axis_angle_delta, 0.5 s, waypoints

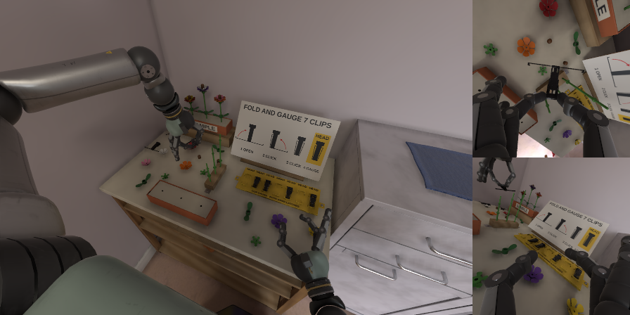R 432 -24 892, 84 54 3, 46 -75 48, 44, tips 0 -31 145, 23 103 129, 0 30 147, -23 99 132. L 558 389 971, 25 -12 -96, 75 -60 27, 15, tips 0 18 144, 23 -78 145, 0 -15 146, -23 -78 145. Base. Head 23 44. Camera 129 33 1418, 66 28 -70, 39 -92 0

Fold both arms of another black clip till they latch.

right position: 0.0 0.0 0.0; rotation: 0.96 0.19 -0.19 0.1; thumb: 0.0 0.0 0.1; index: 0.0 0.1 -0.1; middle: 0.0 -0.1 -0.1; ring: 0.0 0.3 -0.3
left position: -3.0 -5.4 2.8; rotation: -0.38 0.22 0.90 39.4; gripper: 0.0; thumb: 0.0 -2.2 -1.1; index: 0.0 0.0 0.0; middle: 0.0 3.3 -1.9; ring: 0.0 0.0 0.0
base: 0.0 0.0 0.0
